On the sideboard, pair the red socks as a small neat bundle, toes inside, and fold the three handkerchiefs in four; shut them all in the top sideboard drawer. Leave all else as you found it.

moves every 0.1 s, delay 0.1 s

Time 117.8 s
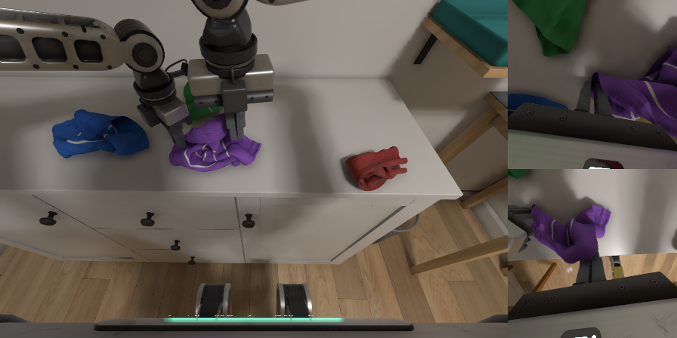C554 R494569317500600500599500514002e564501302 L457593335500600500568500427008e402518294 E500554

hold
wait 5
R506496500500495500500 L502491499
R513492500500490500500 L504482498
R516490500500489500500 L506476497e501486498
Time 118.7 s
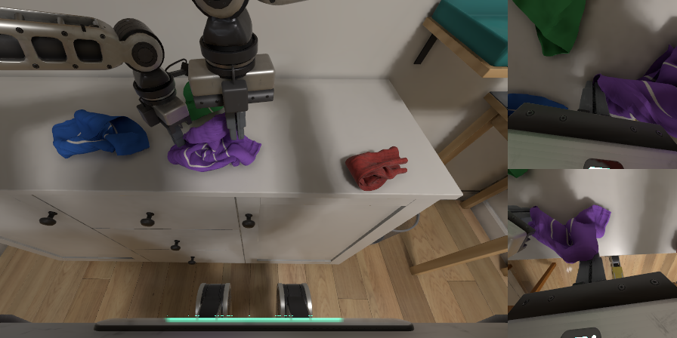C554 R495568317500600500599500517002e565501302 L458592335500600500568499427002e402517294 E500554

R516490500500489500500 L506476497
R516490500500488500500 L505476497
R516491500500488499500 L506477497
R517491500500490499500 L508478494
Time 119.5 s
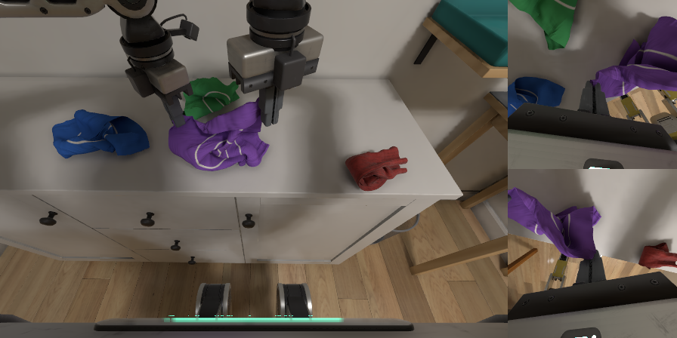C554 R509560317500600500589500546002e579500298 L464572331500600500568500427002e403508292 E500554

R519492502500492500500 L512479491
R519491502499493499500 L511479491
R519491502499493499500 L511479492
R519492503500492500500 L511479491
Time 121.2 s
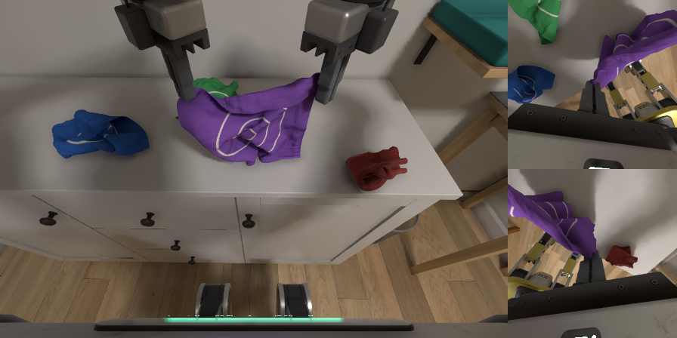C554 R530551319500600500573500568002e595500290 L475551321500600500568499427002e409497292 E500554

R508494496 L496494496
R508494496 L496495496e497494495
R507494496 L497495496e498494495
R504496497 L498496498e499497497
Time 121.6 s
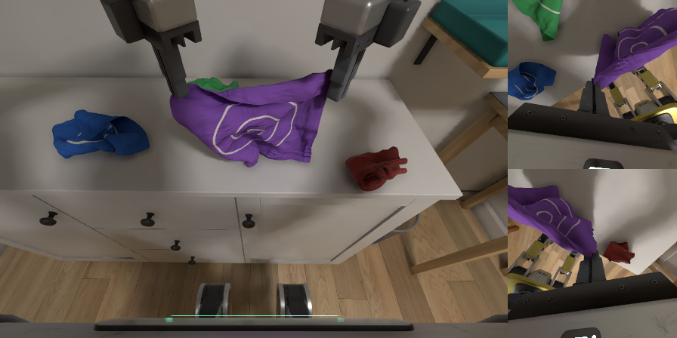C554 R533548317500600500573500568002e598500288 L473548320500600500568500427002e408496290 E500554

hold
hold
hold
hold
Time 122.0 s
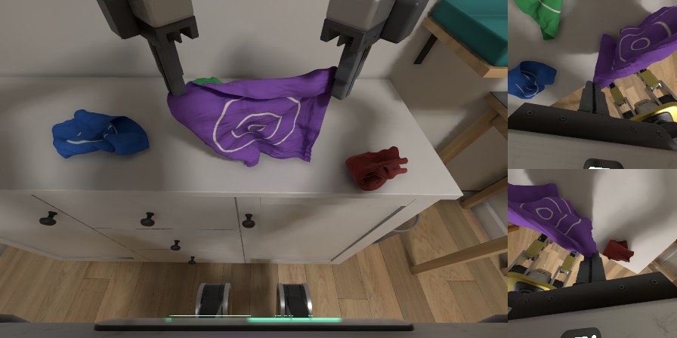C554 R534547317500600500573500568002e599500287 L473547319500600500568500427002e407495289 E500554

R500500500e501496498 L500499500
R500495500e500491498 L500495500e500495500
R500487500e500486499 L500487499e500487500
R500479500e500481500 L500480500e500481500
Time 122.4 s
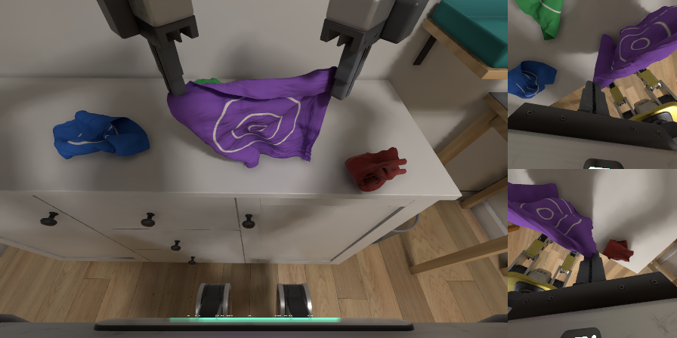C554 R534547317500600500573500568002e599499287 L473547319500600500568499427002e407495289 E500554

R500474500e500478500 L500474500e501478500
R500475500e500478500 L500475500e501478500
R500478500e500479500 L500478500e500479500
R500479500e500479500 L500480500e500479500
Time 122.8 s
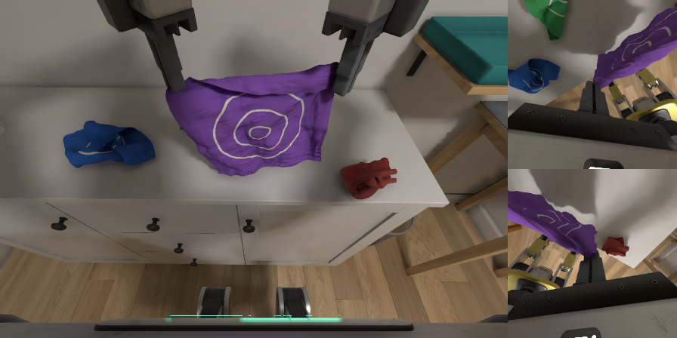C554 R534546317500600500573500568002e599499287 L473545319501600500568499427002e407495289 E500554

R500480500e500479500 L500480500e500479500
R500480500e501479500 L500480500e500479500
R500479500e500479500 L500479500e500479500
R500479500e500479500 L500480500e500479500
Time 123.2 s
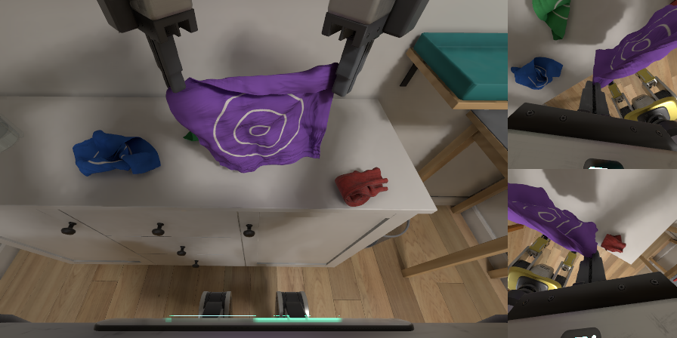C554 R534546317500600500573500568002e599499287 L473546319500600500568500427002e407495289 E500554

R500482500e501480500 L500482500e500480500
R500489500e501484500 L499488500e499484501
hold
L500500500
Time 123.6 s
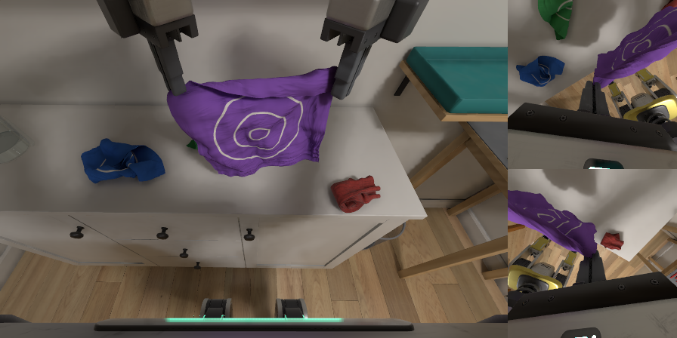C554 R534548317500600500573500568002e599499287 L473547319500600500568500427002e407495289 E500554

hold
hold
hold
hold
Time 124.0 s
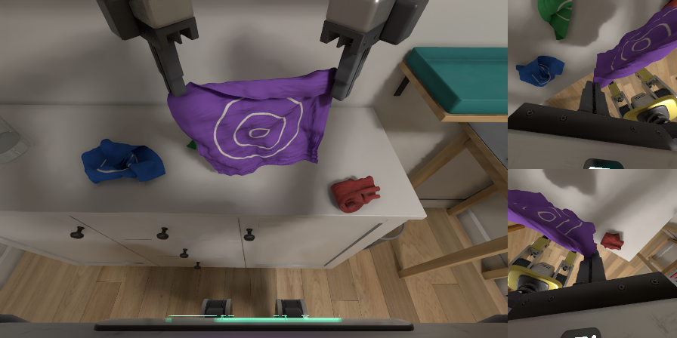C554 R534548317500600500573500568002e599499287 L473547319500600500568500427002e407495289 E500554

hold
hold
hold
hold
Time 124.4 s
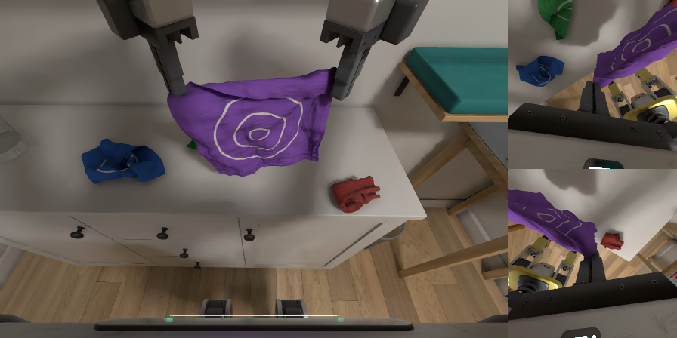C554 R534548317500600500573500568002e599499287 L473547319500600500568500427002e407495289 E500554

hold
hold
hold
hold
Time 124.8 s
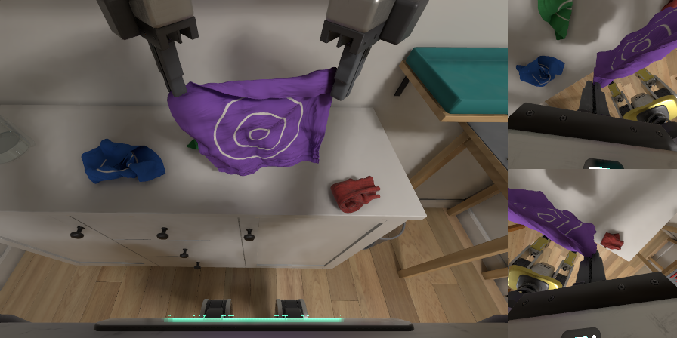C554 R534548317500600500573500568002e599499287 L473547319500600500568500427002e407495289 E500554

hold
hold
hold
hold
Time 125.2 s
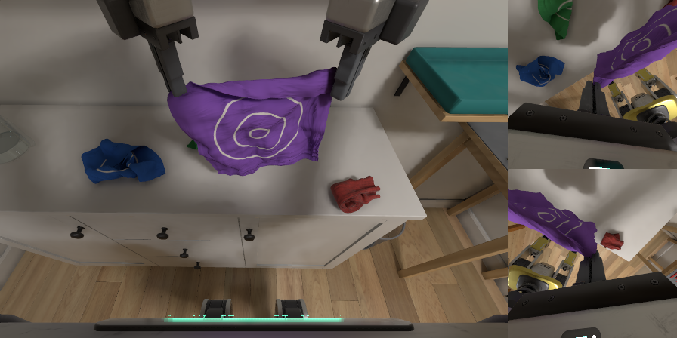C554 R534548317500600500573500568002e599499287 L473547319500600500568500427002e407495289 E500554

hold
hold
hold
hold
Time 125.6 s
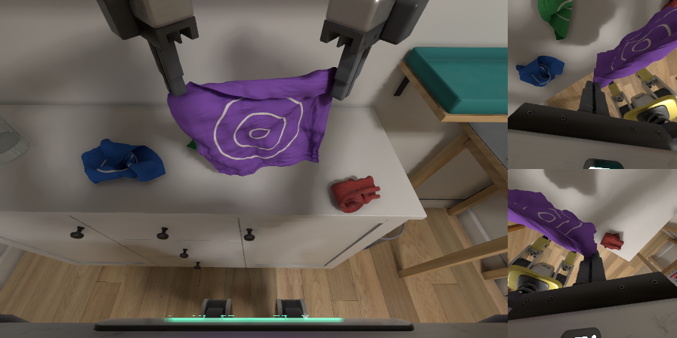C554 R534548317500600500573500568002e599499287 L473547319500600500568500427002e407495289 E500554

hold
R500500499 L500500499500501500500
R502505493499499499500 L503502492502506498500
R503510486498500497500 L506505486503512496500
R504513482497500497500 L506506482503514495500
R504513482496500497500 L507506482502514495500
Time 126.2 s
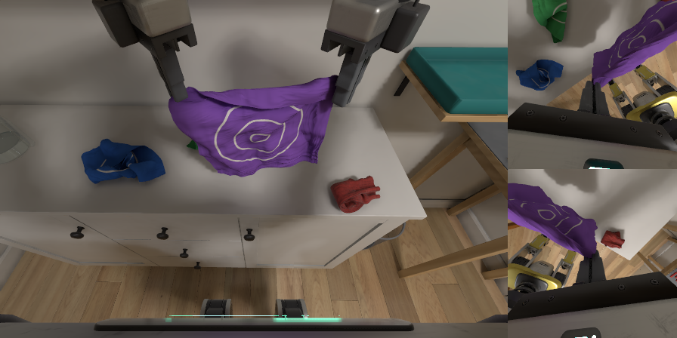C554 R535550314502600498573500568002e600499286 L474548316503600502562500421002e405496288 E500554

R504513483496500497500 L507506482503515495500
R504513483496500496500 L507505483503515495500
R504513482496500497500 L506505483503515495500
R504513482497500497500 L506506483502514495500
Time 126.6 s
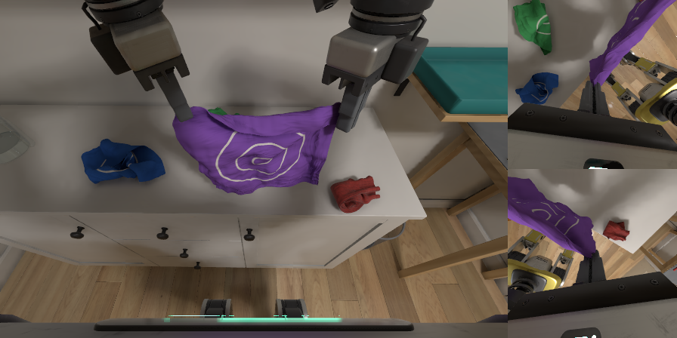C554 R536555306507600493573500568002e601501287 L477551309512599505543499410002e401499287 E500554

R503514485497500497500 L505509485502511495500
R501515487497500497500 L503511488501508496500e493505496
R500515488497500498500 L502513489500507497500
R501515488498500498500 L502513489500507497500
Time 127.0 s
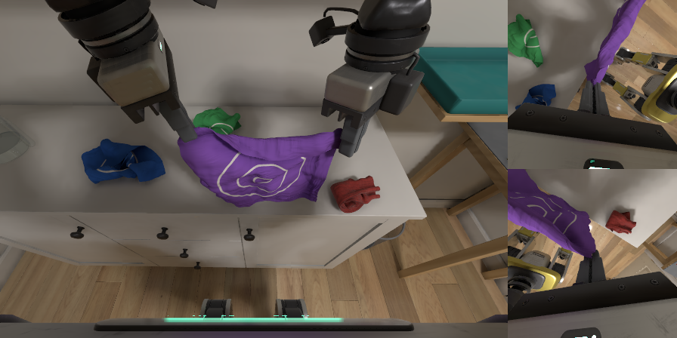C554 R537562300511599488573500568002e601503287 L479554302519598505527500404002e398502285 E500554

R501515488498500498500e499501502 L502513489501507496500
R501515488497500498500 L502512490501507496500
R501514488497500498500 L502512490501507496500
R501515488498500498500 L503513490501507496500
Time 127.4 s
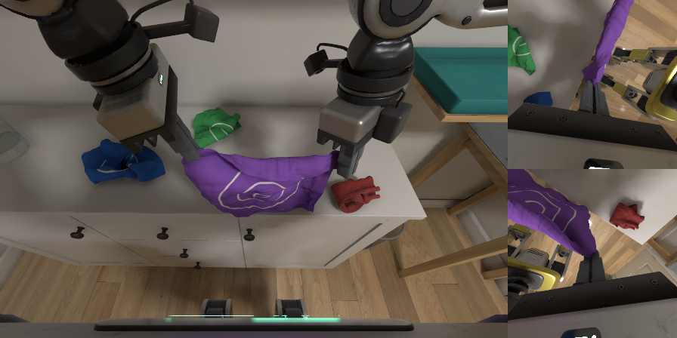C554 R538568295514598485573500568002e600504289 L480560298525597504517499401002e395506284 E500554

R501515488498500498500 L502513489500507496500
R501515489498500498500 L501513490500507497500
R500516493 L501514494
R500517498 L501515498
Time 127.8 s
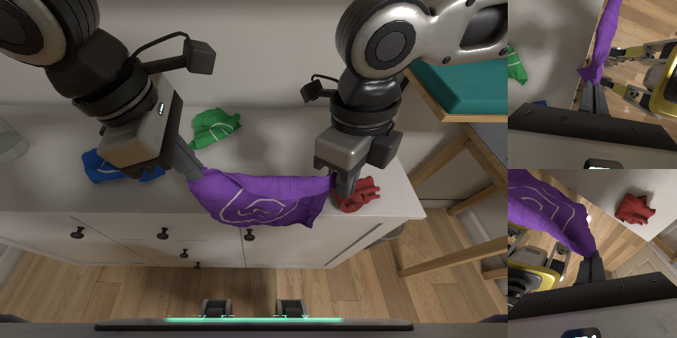C554 R538575289517597481573500568002e599507290 L481566293530595502507500400002e392510283 E500554

R501517500 L501516500
R501517500 L501516500
R501517500 L501515500
R501517500 L500515500
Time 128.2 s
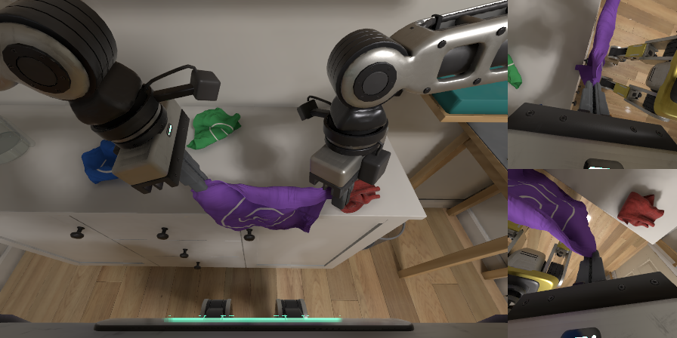C554 R538582289517597481573500568002e598511292 L481572293531595501506500400002e393513285 E500554

R500517500 L500516500
R500516500 L500515500e500504502
R501510500 L501509500
hold
